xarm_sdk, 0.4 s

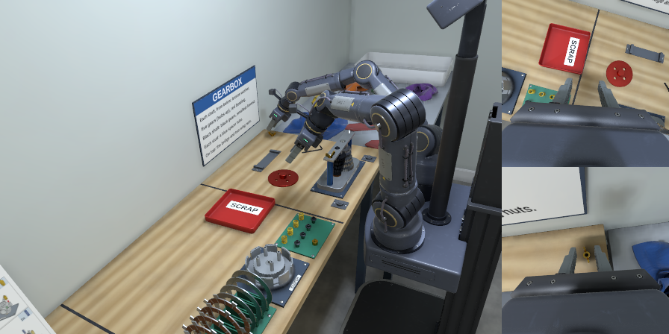R 741 -309 50, 56 -2 -83, -4 -100 0, 34. L 416 139 205, 55 10 -83, 19 -98 0, 50. Base. Camera -96 1165 860, 47 -71 -52, -86 -51 -9
right.set_servo_cartesian([740.7, -308.7, 50.3, -179.8, -34.0, -2.5])
right.set_gripper_position(263)
left.set_servo_cartesian([416.1, 139.4, 205.1, 179.8, -34.2, 10.9])
left.set_gripper_position(384)
base.move(0.0, 0.0, 0.0)

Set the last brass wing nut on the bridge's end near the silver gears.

right.set_servo_cartesian([740.4, -310.5, 22.3, -179.8, -34.0, -2.5])
left.set_servo_cartesian([416.0, 139.4, 205.2, 179.7, -34.2, 10.9])
